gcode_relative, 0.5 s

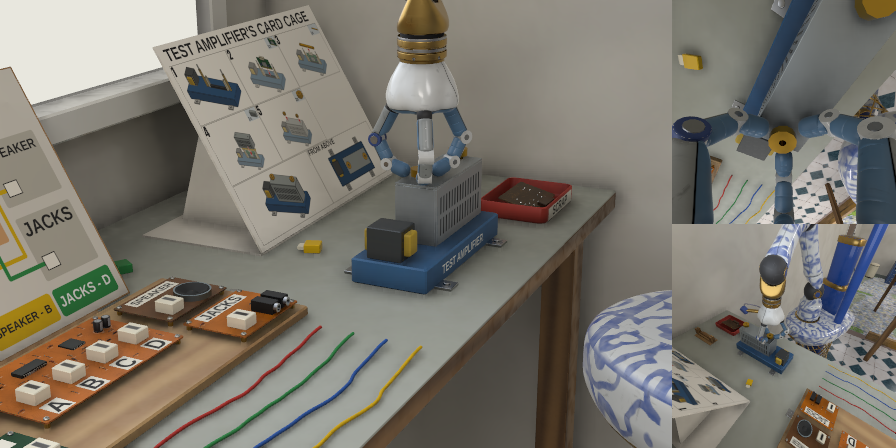R 451 126 112, 1 -1 -100, -95 -30 0, 32, tips 0 -24 132, 21 12 132, -21 12 133. Camera -462 1105 503, 70 -64 -32, -68 -73 -2

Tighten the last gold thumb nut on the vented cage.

G91 G1 X-1.7 Y0.2 Z0.7 A-0.3 B0.0 C-0.3 S25.1
M100 (thumb) 0.0 5.0 0.4
M100 (index) -3.4 -2.1 -0.1
M100 (middle) 4.3 -1.8 0.3
